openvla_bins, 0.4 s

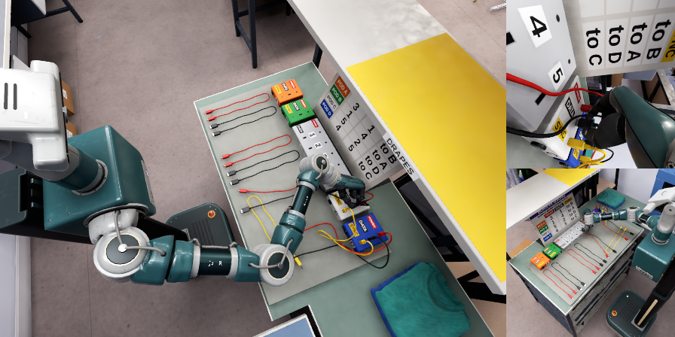R 350 122 825, 33 89 33, 93 -36 3, 2, tips 13 36 124, 17 62 126, 7 45 63, -10 43 56, -22 42 51. Base. Camera 1723, -5 -38 -92

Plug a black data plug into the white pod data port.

128 129 129 128 127 129 0 128 128 128 128 128 128 128 128 128 128 128 128 128 128 128 128 128 128
